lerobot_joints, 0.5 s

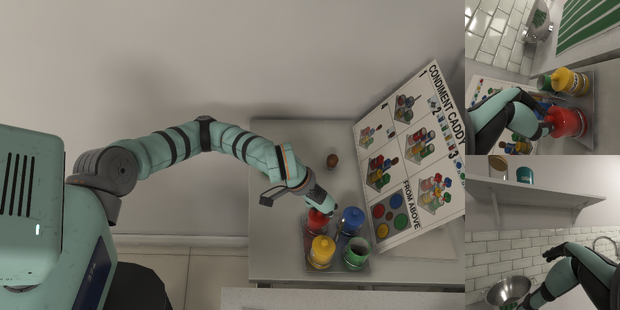R joints 9 131 22 139 -152 56 -40, 461 -206 347, 68 53 -51, 72 -58 37, 81, tips 13 -10 103, 18 89 104, 3 89 105. L joints 40 58 -15 117 79 -104 43, 520 299 89, 14 30 -94, -90 43 0, 3, tips 13 -28 104, 14 -50 105, 6 -38 53. Torso joints 245. Base. Camera 387 -188 874, -9 63 -77, 99 13 -2
{"right_j1.pos": 9.3, "right_j2.pos": 130.7, "right_j3.pos": 22.1, "right_j4.pos": 139.1, "right_j5.pos": -151.6, "right_j6.pos": 55.5, "right_j7.pos": -39.7, "right_grip.pos": 100, "right_thumb_x.pos": 12.6, "right_thumb_y.pos": -10.3, "right_thumb_z.pos": 103.3, "right_index_x.pos": 17.8, "right_index_y.pos": 89.0, "right_index_z.pos": 104.3, "right_middle_x.pos": 3.4, "right_middle_y.pos": 89.5, "right_middle_z.pos": 105.3, "left_j1.pos": 39.7, "left_j2.pos": 58.4, "left_j3.pos": -14.9, "left_j4.pos": 117.3, "left_j5.pos": 79.4, "left_j6.pos": -104.4, "left_j7.pos": 42.7, "left_grip.pos": 4, "left_thumb_x.pos": 12.9, "left_thumb_y.pos": -27.9, "left_thumb_z.pos": 104.0, "left_index_x.pos": 14.0, "left_index_y.pos": -49.7, "left_index_z.pos": 105.0, "left_middle_x.pos": 5.6, "left_middle_y.pos": -38.0, "left_middle_z.pos": 52.6, "t1.pos": 245.0, "forward.pos": 0.0, "left.pos": 0.0, "turn_left.pos": 0.0}

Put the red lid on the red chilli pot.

{"right_j1.pos": 9.3, "right_j2.pos": 130.7, "right_j3.pos": 22.1, "right_j4.pos": 139.1, "right_j5.pos": -151.6, "right_j6.pos": 55.5, "right_j7.pos": -39.7, "right_grip.pos": 100, "right_thumb_x.pos": 12.6, "right_thumb_y.pos": -10.2, "right_thumb_z.pos": 103.3, "right_index_x.pos": 17.8, "right_index_y.pos": 89.0, "right_index_z.pos": 104.3, "right_middle_x.pos": 3.4, "right_middle_y.pos": 89.4, "right_middle_z.pos": 105.3, "left_j1.pos": 40.9, "left_j2.pos": 59.2, "left_j3.pos": -14.8, "left_j4.pos": 117.3, "left_j5.pos": 81.1, "left_j6.pos": -105.3, "left_j7.pos": 43.4, "left_grip.pos": 7, "left_thumb_x.pos": 12.9, "left_thumb_y.pos": -25.7, "left_thumb_z.pos": 104.2, "left_index_x.pos": 13.8, "left_index_y.pos": -51.8, "left_index_z.pos": 105.1, "left_middle_x.pos": 5.6, "left_middle_y.pos": -38.1, "left_middle_z.pos": 52.5, "t1.pos": 244.9, "forward.pos": 0.1, "left.pos": 0.0, "turn_left.pos": 0.0}
